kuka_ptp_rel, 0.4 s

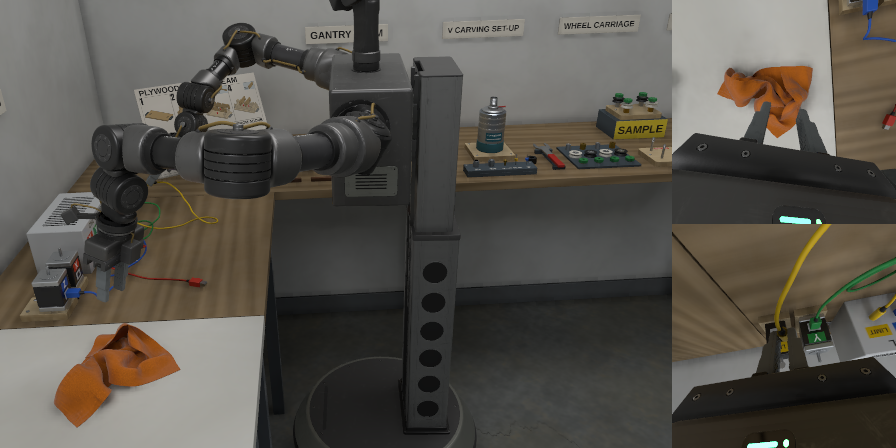R joints 104 30 -123 101 -42 -29 -32, 670 -211 931, 65 8 -76, -12 99 -1, 12. L joints 118 61 -117 100 -75 3 109, 539 478 1002, 25 2 -97, -31 -94 -10, 37. Torso joints 715. Base. Camera 88 1452 1628, 3 -89 -45, -100 -2 -3

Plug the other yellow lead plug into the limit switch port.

R: PTP_REL {A1 -3.91, A2 -1.64, A3 -1.66, A4 -8.71, A5 5.39, A6 1.16, A7 -3.28}
R: GRIP(0.0)
L: PTP_REL {A1 -0.01, A2 0.06, A3 0.00, A4 0.19, A5 0.03, A6 -0.10, A7 0.12}
SET_torso({t1 0.8})
